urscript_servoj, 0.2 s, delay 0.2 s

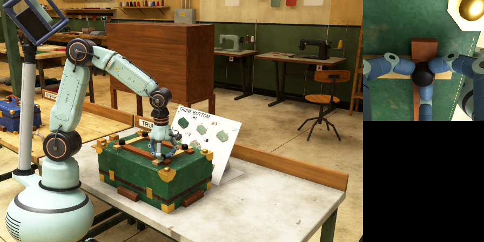R joints 55 2 117 11 55 147, 214 -305 185, -1 1 -100, -88 48 1, 23, tips 0 -20 132, 17 6 133, -15 13 132. Torso joints 160. Base. Camera -726 -1255 774, 71 63 -31, 66 -75 -1
servoj([0.9653, 0.0430, 2.0401, 0.1931, 0.9655, 2.5714])
rq_move(214)
set_thumb([0.000, -0.020, 0.132])
set_index([0.017, 0.006, 0.133])
set_middle([-0.015, 0.013, 0.132])
set_torso([0.160])
set_base([0.000, 0.000, 0.0000])

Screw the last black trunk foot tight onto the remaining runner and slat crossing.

servoj([0.9646, 0.0448, 2.0383, 0.1958, 0.9649, 2.5765])
rq_move(172)
set_thumb([0.000, -0.031, 0.133])
set_index([0.028, 0.015, 0.133])
set_middle([-0.027, 0.017, 0.133])
